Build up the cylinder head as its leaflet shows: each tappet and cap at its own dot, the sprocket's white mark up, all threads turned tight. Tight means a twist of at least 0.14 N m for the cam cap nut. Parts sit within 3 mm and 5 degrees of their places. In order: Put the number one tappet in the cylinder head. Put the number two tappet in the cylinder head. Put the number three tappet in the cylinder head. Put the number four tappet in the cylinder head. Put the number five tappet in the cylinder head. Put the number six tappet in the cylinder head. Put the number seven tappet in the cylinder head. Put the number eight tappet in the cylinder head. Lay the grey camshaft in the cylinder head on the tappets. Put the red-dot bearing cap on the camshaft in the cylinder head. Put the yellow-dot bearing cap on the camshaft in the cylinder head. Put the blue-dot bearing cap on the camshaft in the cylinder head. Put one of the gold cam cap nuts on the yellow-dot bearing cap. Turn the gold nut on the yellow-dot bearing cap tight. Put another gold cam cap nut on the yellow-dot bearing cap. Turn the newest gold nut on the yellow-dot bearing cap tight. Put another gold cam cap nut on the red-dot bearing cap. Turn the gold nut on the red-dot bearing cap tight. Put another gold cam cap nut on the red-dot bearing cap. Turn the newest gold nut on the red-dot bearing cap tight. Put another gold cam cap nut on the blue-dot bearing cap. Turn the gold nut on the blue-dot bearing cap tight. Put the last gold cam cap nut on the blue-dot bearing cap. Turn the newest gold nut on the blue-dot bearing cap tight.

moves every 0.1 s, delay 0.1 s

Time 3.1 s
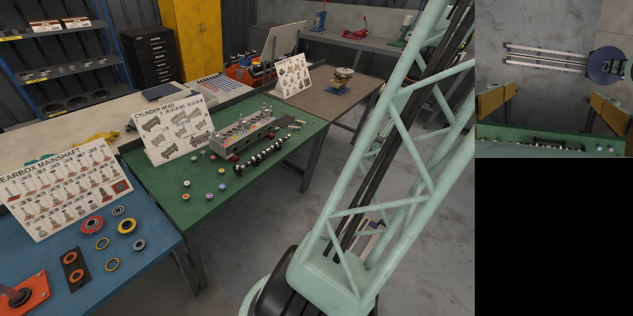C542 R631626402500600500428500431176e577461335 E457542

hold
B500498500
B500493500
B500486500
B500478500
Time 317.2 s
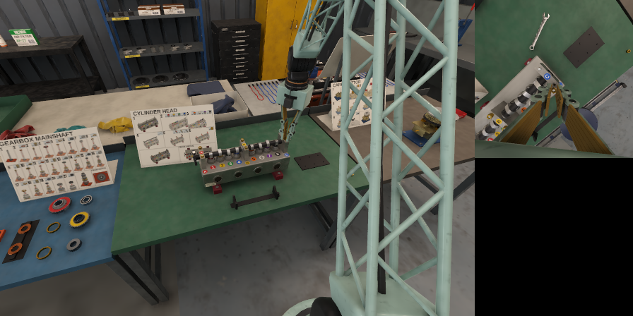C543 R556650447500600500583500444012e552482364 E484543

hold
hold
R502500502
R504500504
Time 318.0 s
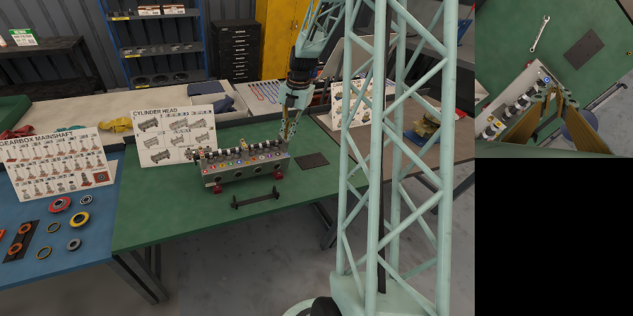C543 R558650449500600500583500444012e553483365 E484543

R500504500
R500504500
R500504500
R500504500500503500500
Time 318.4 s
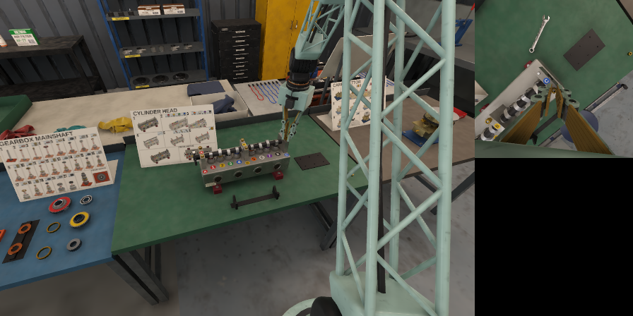C543 R558652449500600500583500444012e553484366 E484543

R500502500500517500500
R500501500500533500500
R500501500500540500500
R500501500500542500500
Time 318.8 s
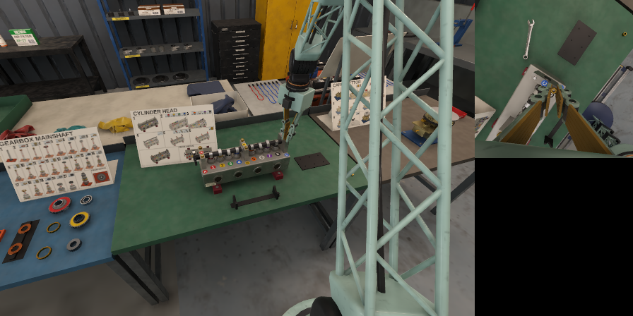C543 R558653449500600500560500420012e553484366 E484543

R499501500500541500500
R499501500500541500500
R500501500500541500500
R500501500500541501500
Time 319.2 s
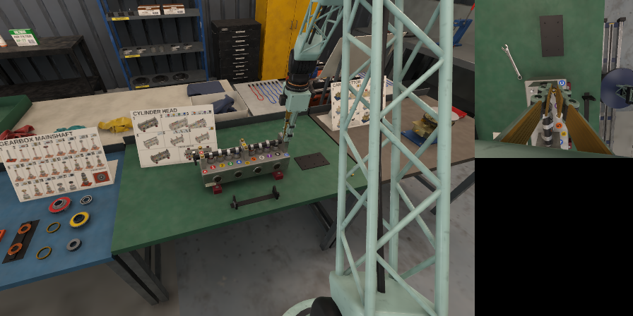C543 R558653449501600500501500400012e553484366 E484543

R500501500500541501500
R500501500500541500500
R499501500500541500500
R499501500500541501500
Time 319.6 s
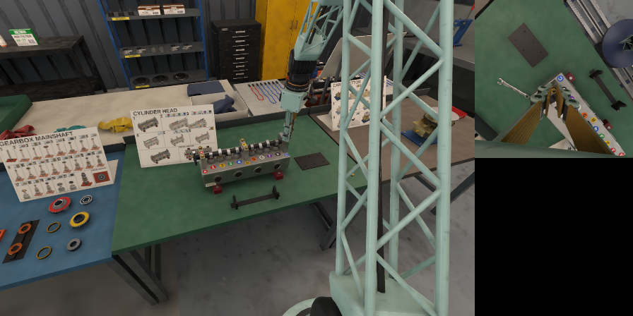C543 R558653449501600500443501418012e553484366 E484543

R500501500500541501500
R500501500500541501500
R500501500500541500500
R500501500500541500500
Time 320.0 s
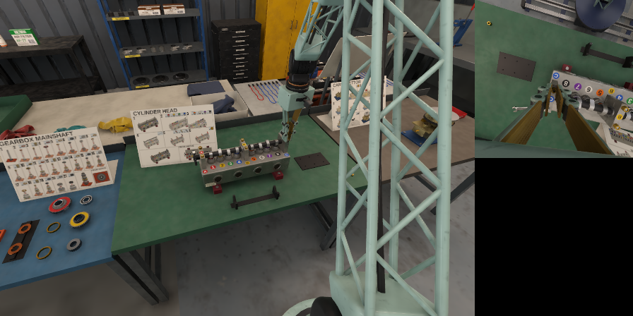C543 R558653449500600500403501474012e552484366 E484543

R500501500500541501500
R500501500500542501500
R500501500500542500500
R500501500500541500500
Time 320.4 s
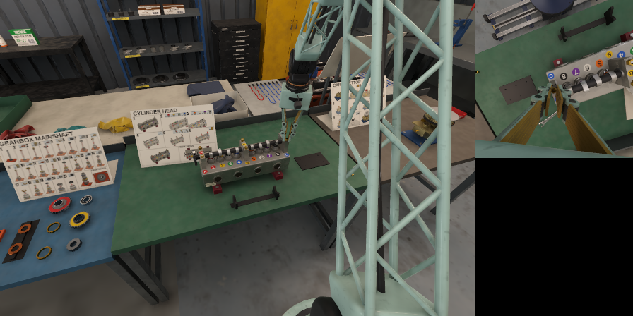C543 R558653449500600500404500528012e553484366 E484543

R500501500500541501500
R500501500500541500500
R500501500500541500500
R500501500500541500500
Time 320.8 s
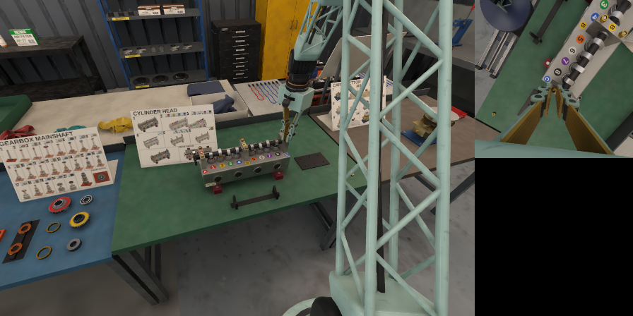C543 R558653449500600500439500579012e553484367 E484543

R500501500500541501500
R500501500500541500500
R500501500501541500500
R500501500500541500500
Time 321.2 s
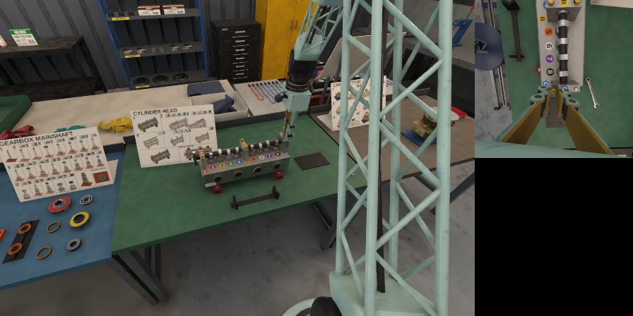C543 R558653449500600500504500600012e553484366 E484543

R500501500500541500500
R500501500500541500500
R500501500501541500500
R500501500500541500500
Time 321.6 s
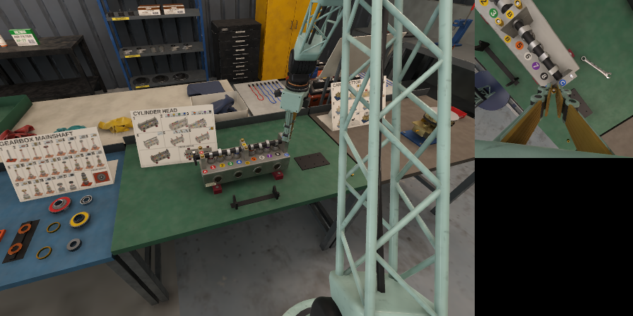C543 R558653449500600500562500579012e553484366 E484543

R500501500500541500500
R500501500500533500500
R500501500501517500500
hold
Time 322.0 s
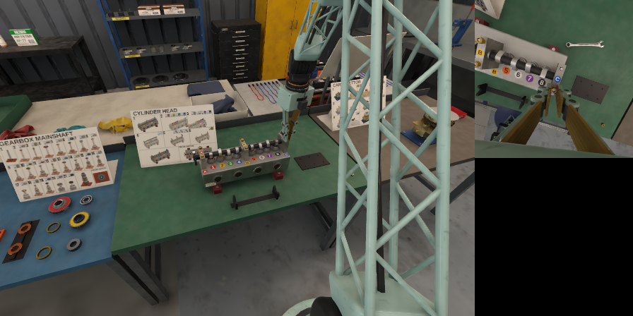C543 R558653449500600500590500543012e553484366 E484543

hold
R500501500499500500510
R500501500500500500507
R500501500500499500500
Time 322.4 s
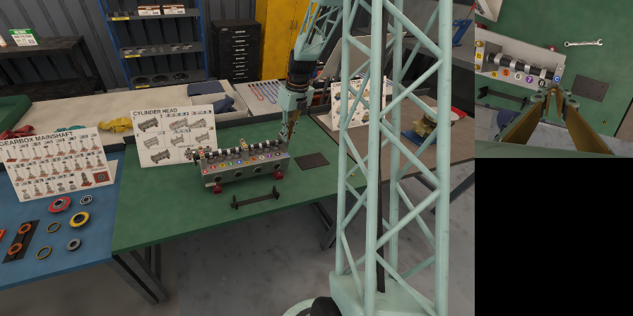C543 R558653449500600500591500543013e553484366 E484543

hold
R500500500500498500500
R500500500500484500500
R500500500500468500500
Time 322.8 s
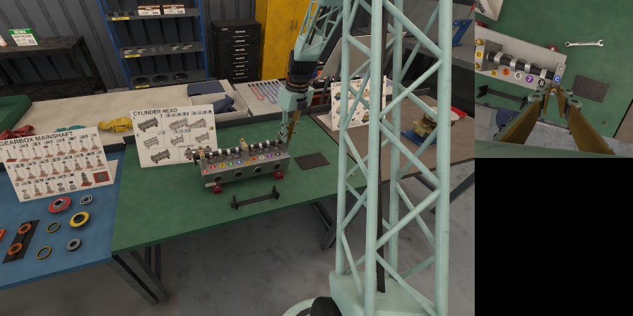C543 R558653449500600500586500551019e553484367 E484543

R500500500500460500500
R500499500500459500500
R500499500500459500500
R500501500500459500500
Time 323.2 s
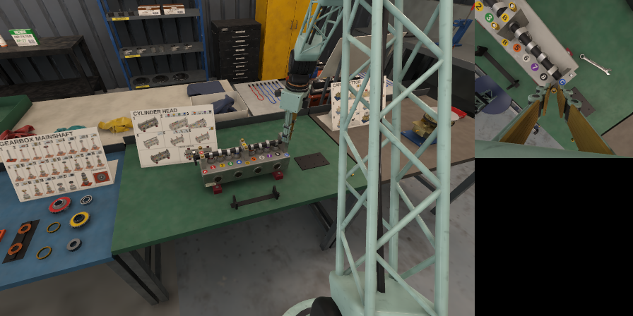C543 R558653449500600500541500591019e553484366 E484543

R500500500500459500500
R500500500500459500500
R500500500500459500500
R500500500500459500500
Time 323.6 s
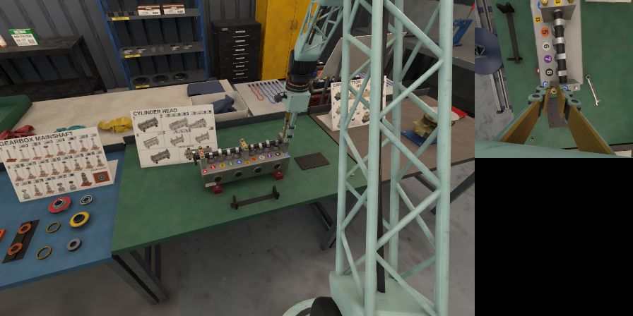C543 R558653449500600500487500599019e553484366 E484543

R500500500500459500500
R500500500500459500500
R500500500500459500500
R500500500500458500500
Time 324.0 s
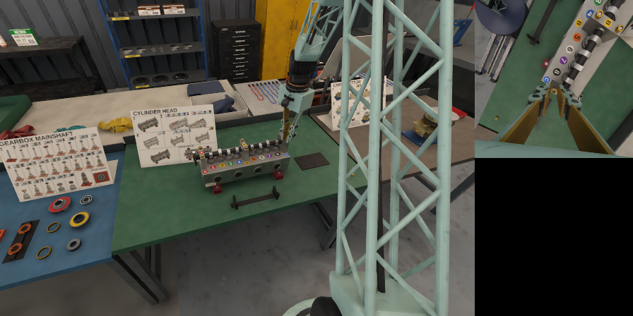C543 R558653449500600500426499568019e553484366 E484543

R500500500500459500500
R500500500500459500500
R500500500500459500500
R500500500500459499500
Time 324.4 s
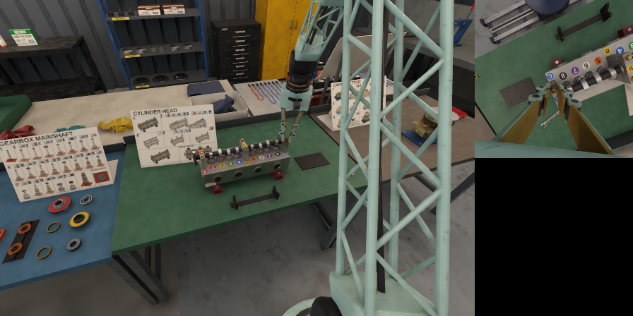C543 R558653449499600500402499519019e553484366 E484543

R500500500500459499500
R500500500500459500500
R500500500500459500500
R500500500500459500500
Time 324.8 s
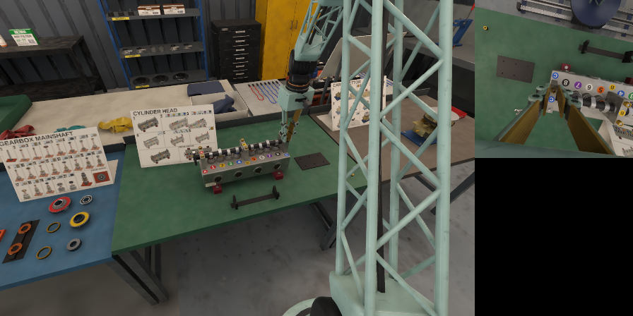C543 R558653449500600500409500458019e553484366 E484543

R499500500500459500500
R500500500500459500500
R500499500500459500500
R500499500500459500500
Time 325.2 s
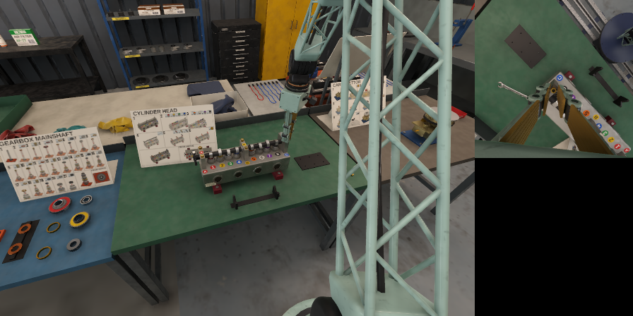C543 R557653449500600500457500410019e553484366 E484543

R500500500500459500500
R500501500500459500500
R500500500500459500500
R500500500500459500500
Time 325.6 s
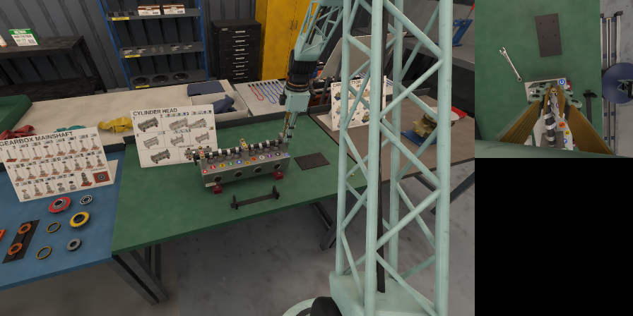C543 R557653449500600500518500402019e553484366 E484543

R500500500500459500500
R500500500500459500500
R500500500500459500500
R500500500500465500481
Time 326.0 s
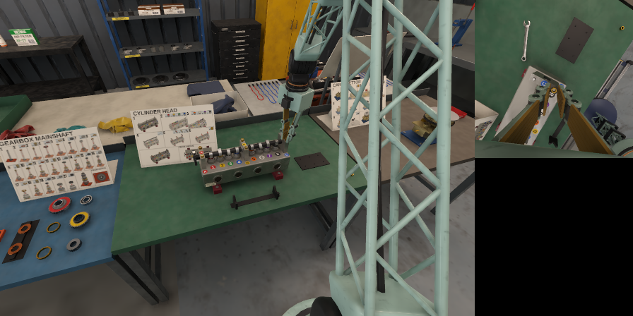C543 R557653449500600500572500431019e553484367 E484543

R500500500500481500500
hold
hold
hold
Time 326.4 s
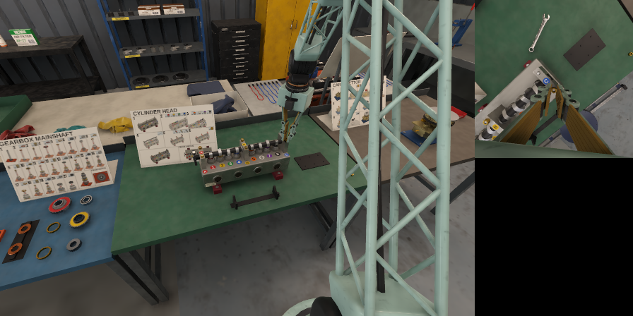C543 R557653449500600500583500444012e553484367 E484543

hold
R500499500500507500500
R500499500500522500500
R500499500500535500500
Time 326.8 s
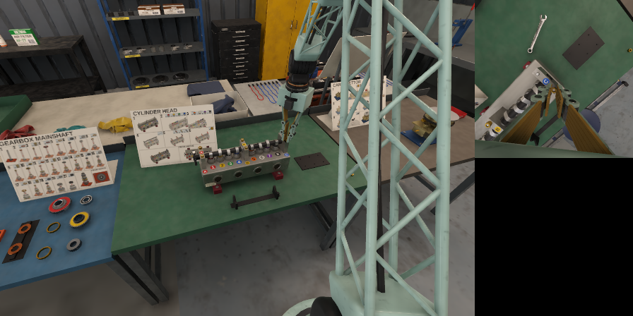C543 R558653449500600500573500432012e553484367 E484543

R500499500500541500500
R500499500500541500500
R500499500500541500500
R500499500500541500500
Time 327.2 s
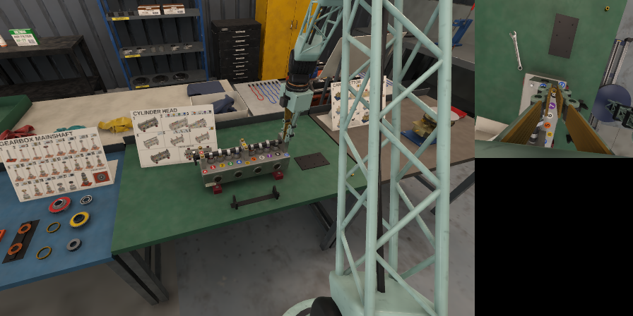C543 R558653449500600500528500404012e553484367 E484543

R500499500500541500500
R500499500500541500500
R500499500500540500500
R500499500500541500500
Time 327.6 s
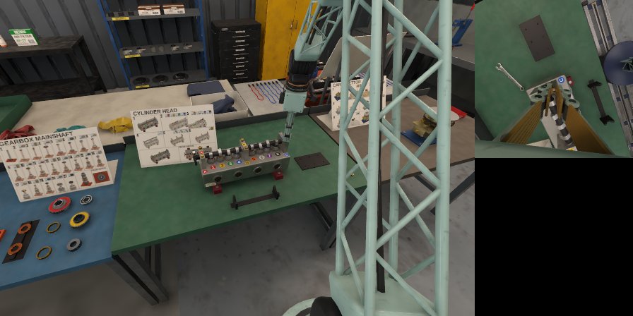C543 R558653449500600500467500406012e553484367 E484543

R500499500500541500500
R500499499500541500500
R500499499500541500500
R500499499500540500500
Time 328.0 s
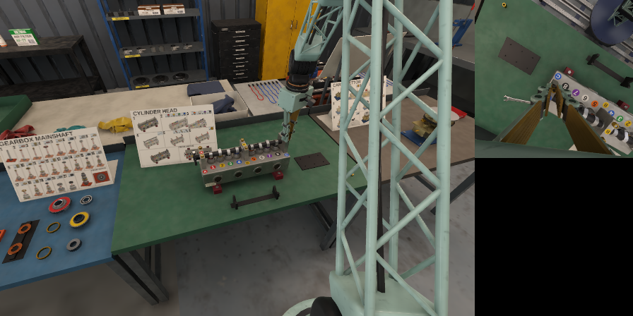C543 R558653449500600500414500449012e553484366 E484543

R500499499500541500500
R500499499500541500500
R500499499500541500500
R500499499499540500500
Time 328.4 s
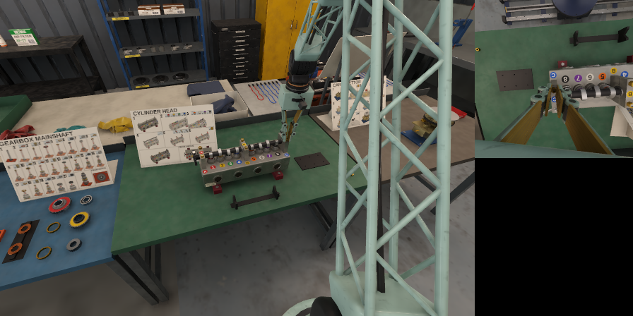C543 R558653449500600500400500500012e553484366 E484543

R500499499500541500500
R500499499500541500500
R499499499500540500500
R499499499499540501500
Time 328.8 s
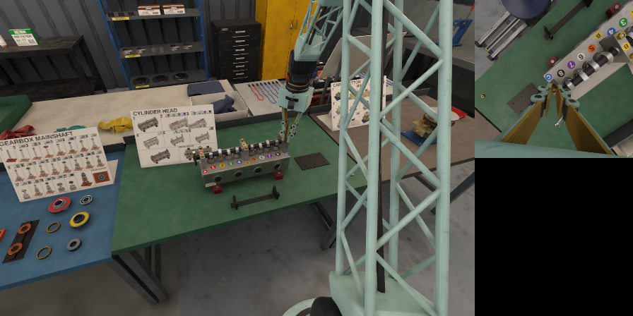C543 R558653449500600501419500558012e553484366 E484543

R499499499500541501500
R500499499500541501500
R499499500500541500500
R499499500500541500500
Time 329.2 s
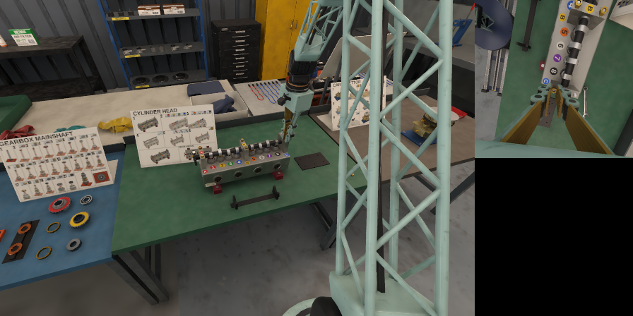C543 R558653449500600500468500595012e553484366 E484543

R499499500500541501500
R499499500500541501500
R499499500500540500500
R499499500500540500500
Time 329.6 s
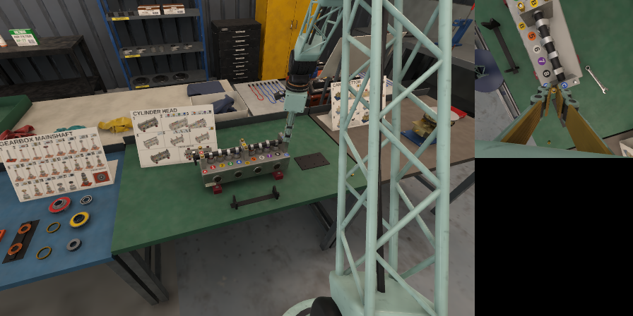C543 R558653449500600500528500596012e553485367 E484543

R499499500500541501500
R499499500500541501500
R499499500500541500500
R499499500500534500500
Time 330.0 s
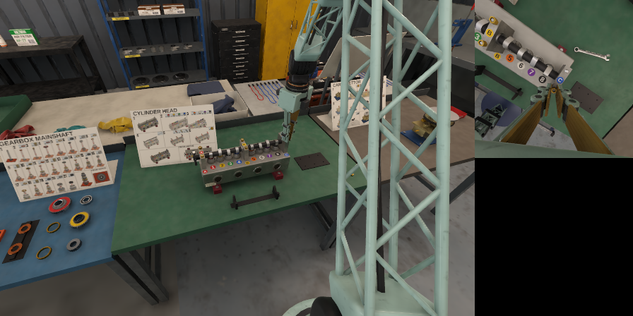C543 R558653449500600500579500562012e553485367 E484543

R499499500501518500500
hold
hold
R500499500500500501510
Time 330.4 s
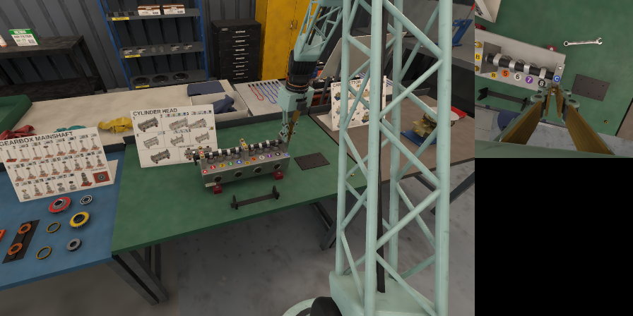C543 R558653449500600500591500541012e553484367 E484543

R499499500500500501507
hold
hold
R501501500500499500500
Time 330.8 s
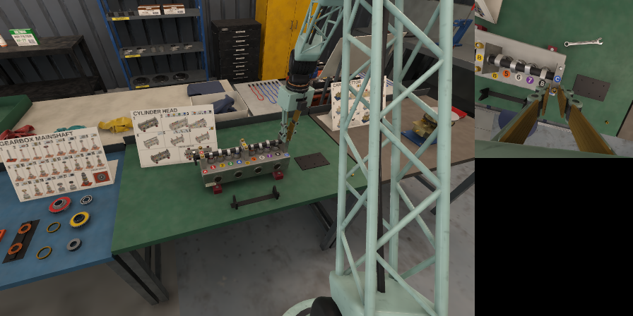C543 R557653449500600500591500541019e553484366 E484543

R501501500500486500500
R500500500500469500500
R500500500500460500500
R500500500500459500500
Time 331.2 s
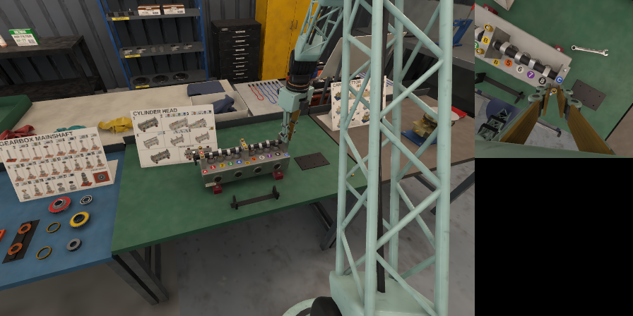C543 R558653449500600500570500572019e553484367 E484543

R500500500500459500500
R500500500500459500500
R500500500500459500500
R500500500500459500500
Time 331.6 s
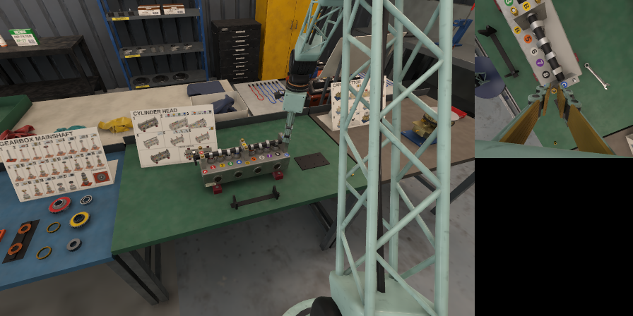C543 R558653449500600500515500599019e553484367 E484543

R500500500500458500500
R500500500500459500500
R500500500500459500500
R500500500500459500500
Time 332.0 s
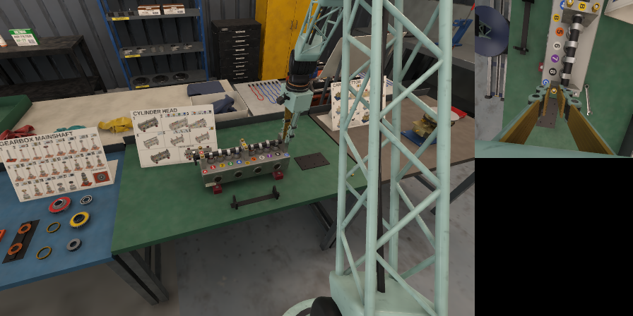C543 R558653449500600500461500592019e553484367 E484543

R500500500500459500500
R500500500500459500500
R500500500500459500500
R500500500500459500500
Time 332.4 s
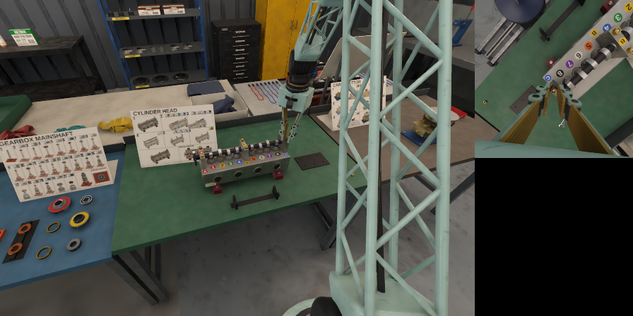C543 R558653449500600500411500545019e553484367 E484543

R500500500500459500500
R500499500500459500500
R500500500500459500500
R500500500500459500500
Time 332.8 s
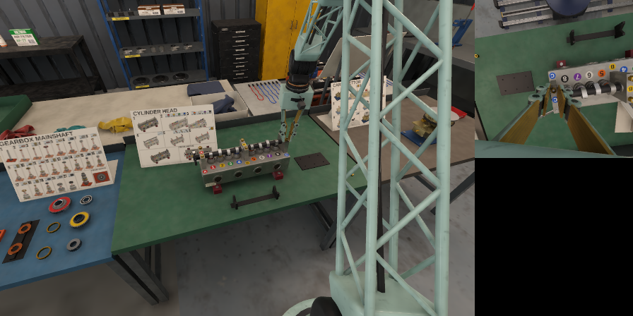C543 R558653449500600500400500493019e553484367 E484543

R500500500500459500500
R500500500500459500500
R500500500500459500500
R500500500500459500500
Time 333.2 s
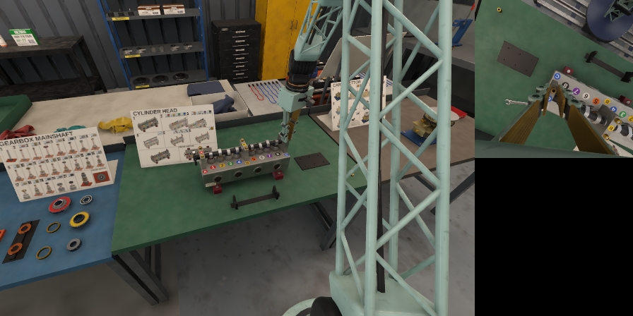C543 R558653449500600500424500436019e553484367 E484543

R500500500500459500500
R500500500500459500500
R500500500500459500500
R500500500500459500500
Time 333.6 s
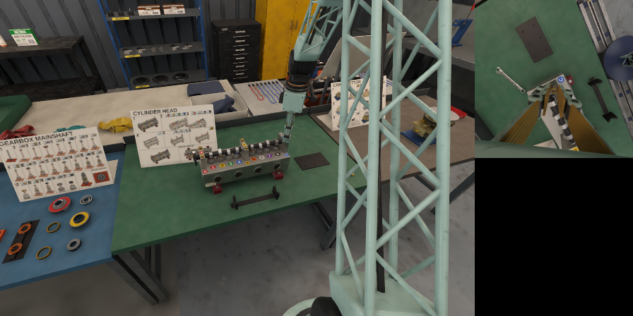C543 R558653449500600500475500403019e553485367 E484543

R500500500500459500500
R500500500500459500500
R500500500500459500500
R500500500500459500500
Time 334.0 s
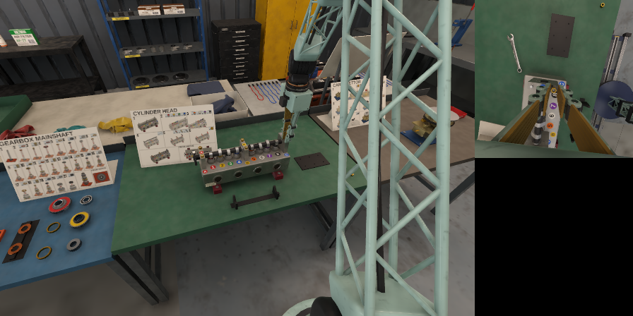C543 R557653449500600500537500407019e553484367 E484543

R500500500500459500500
R500500500500464500481
R500500500500480500500
hold
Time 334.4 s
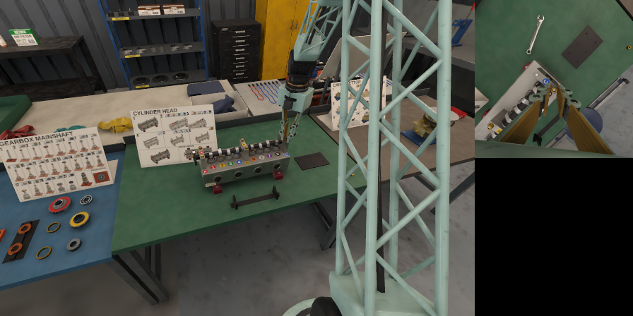C543 R557653449500600500581499441013e552484367 E484543

hold
hold
hold
R500500500500505500500
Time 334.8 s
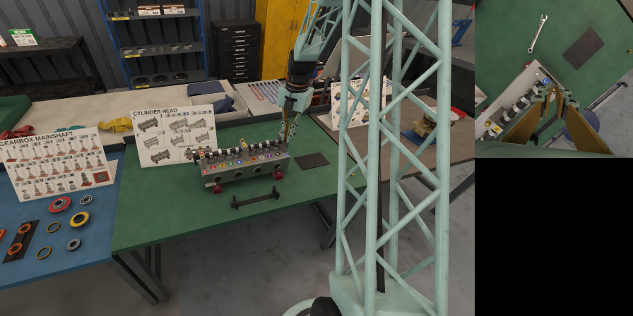C543 R557653449500600500581500441012e553484367 E484543

R500500500500520500500
R500500500500535500500
R500500500500541500500
R500500500500541500500
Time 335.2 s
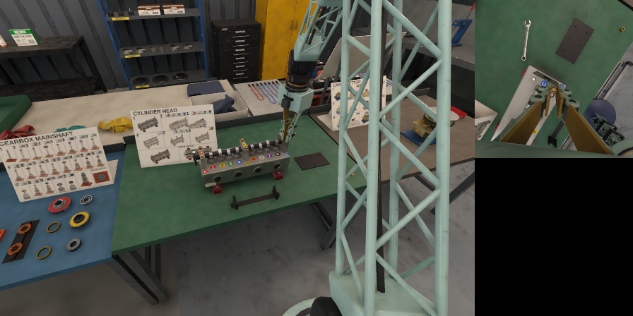C543 R557653449500600500555500416012e553484367 E484543

R500500500500541500500
R500500500500541500500
R500500500500541500500
R500500500500541500500
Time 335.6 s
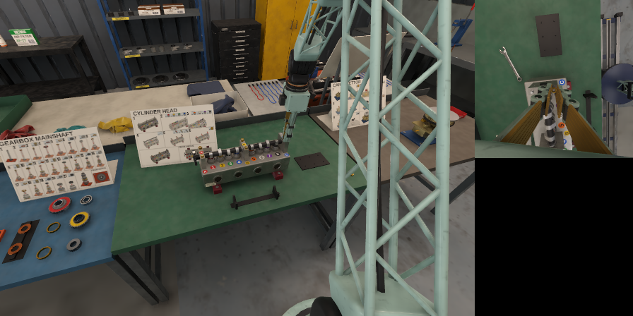C543 R557653449500600500488500401012e553485367 E484543

R500500500500541500500
R500500500500541500500
R500500499500541500500
R500500499500541500500
